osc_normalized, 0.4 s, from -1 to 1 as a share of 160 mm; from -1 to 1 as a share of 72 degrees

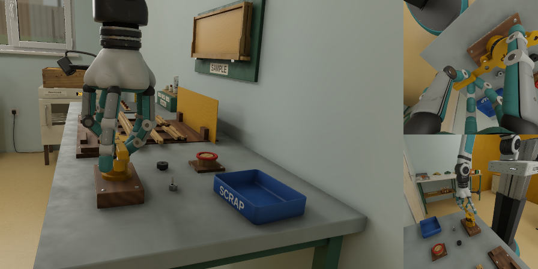R 479 15 116, 0 0 -100, 99 -11 0, 13, tips 0 -14 145, 100 -33 140, 8 12 146, -8 12 145, -93 -30 143. Base. Camera 371 -467 257, 45 86 -24, 89 -45 6

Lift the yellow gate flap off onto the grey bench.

[0.003, -0.012, 0.005, -0.002, -0.002, -0.045, 1.00, 0.000, 0.000, 0.000, 0.000, 0.000, 0.000, 0.009, -0.001, 0.000, 0.000, 0.000, 0.000, 0.008, 0.002, 0.004, 0.000, 0.000, 0.000]
